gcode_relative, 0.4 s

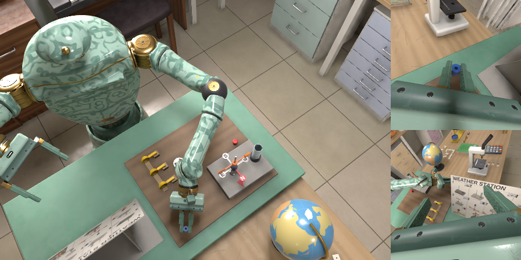R 568 -115 437, 57 58 -57, 71 -70 0, 110. L 748 166 90, 74 -36 -57, -44 -90 -1, 17. Camera 952 169 1201, -44 13 -89, 35 94 -4

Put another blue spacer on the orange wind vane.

T2 G91 G1 X-35.2 Y59.8 Z62.6 A-0.4 B0.1 C0.6 S8.3
